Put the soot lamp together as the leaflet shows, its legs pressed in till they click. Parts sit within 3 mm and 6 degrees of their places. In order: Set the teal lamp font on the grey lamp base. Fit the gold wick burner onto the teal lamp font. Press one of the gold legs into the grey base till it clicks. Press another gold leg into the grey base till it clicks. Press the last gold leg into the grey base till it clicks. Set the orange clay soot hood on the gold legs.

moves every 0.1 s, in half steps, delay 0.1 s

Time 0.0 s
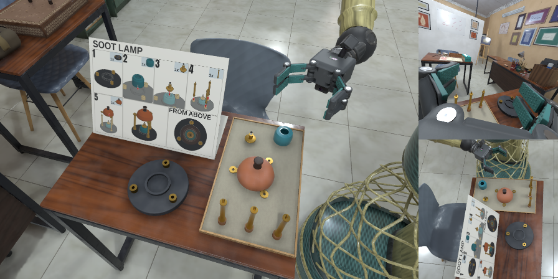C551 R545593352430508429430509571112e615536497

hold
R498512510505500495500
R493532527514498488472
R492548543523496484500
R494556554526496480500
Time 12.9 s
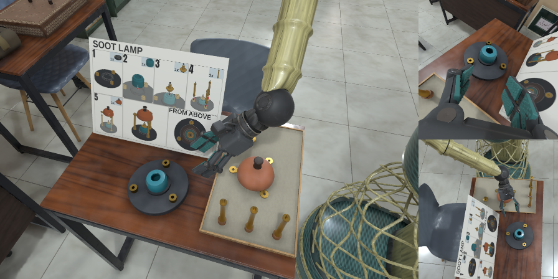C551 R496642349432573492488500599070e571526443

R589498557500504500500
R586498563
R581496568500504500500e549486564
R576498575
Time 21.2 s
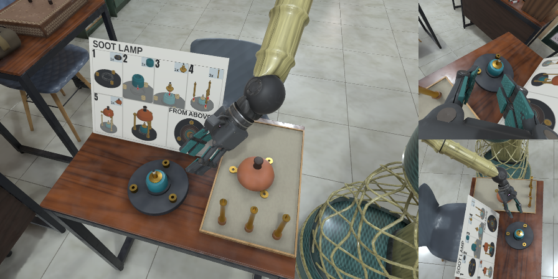C551 R491635343434571476466500594060e574524445

R601504482500478498500
R602504474500478500500
R603504470500478500500
R600502465500478500500e506502511
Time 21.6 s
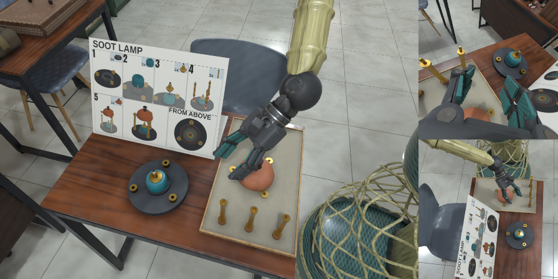C551 R514635339439571465451500587062e578524453

R597502459500478500500e502502502
R594504450500478500500e493506493
R589506445498480500500e485510483
R582508440498480500500e476514473
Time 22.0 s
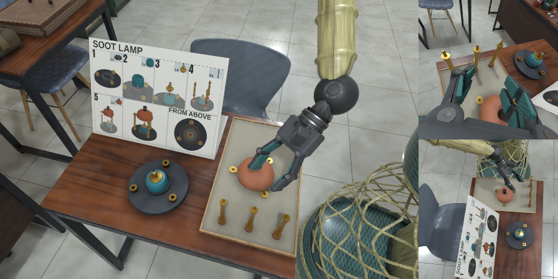C551 R535636331444570456437500578062e578525454

R570512438500482498500e472518466
R540514450500488498500e474520467
R510514467500494500500e478518474
R499512482e485514483
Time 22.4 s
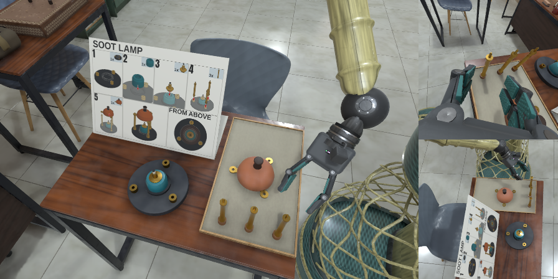C551 R550638319450571449429500570062e572529447

R498508489500498500500
R499504496
hold
hold
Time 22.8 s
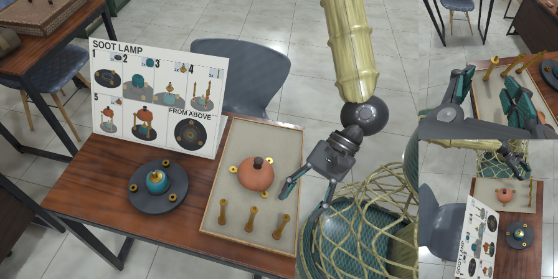C551 R549640316451570449427500569062e570531445

hold
hold
R481518480500500500480
R462536463
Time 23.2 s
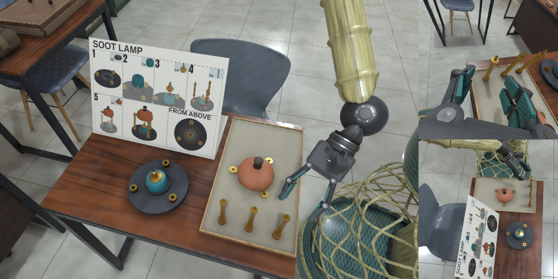C551 R549640315451570449427500569062e570531445

R457542458
R464534465
R476524475
R485518483
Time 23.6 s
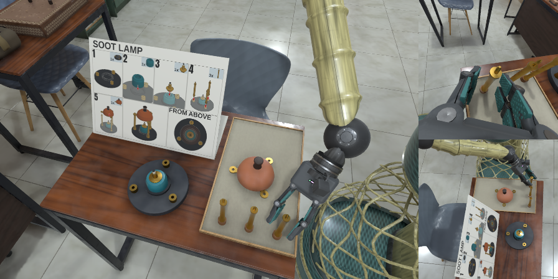C551 R541648307451571449427500569042e564539437

R492510490
hold
R500498500
hold
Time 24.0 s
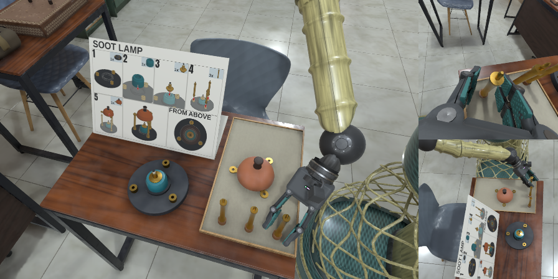C551 R539650305451570449427500569042e562541434

R500500500500500500460
R500500500500500500460
R500500500500500500460
hold
